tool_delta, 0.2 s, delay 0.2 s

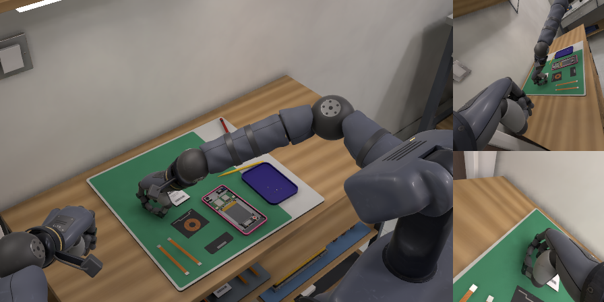R -155 984 890, -6 99 -8, -78 0 63, 0, tips 18 36 106, 19 55 108, 7 45 63, -10 43 56, -22 42 51. L -234 796 634, 8 96 28, -23 29 -93, 0, tips 21 -44 80, 17 -48 125, 6 -44 74, -10 -40 66, -22 -39 60. Base. Camera 1796, 2 66 75, 100 -2 0

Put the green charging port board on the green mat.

R499500508500500500500t501505497i500496497m500500500r500499500l501499501 L500500500t500500500i500499500m500500500r500500500l500500501 B500500500
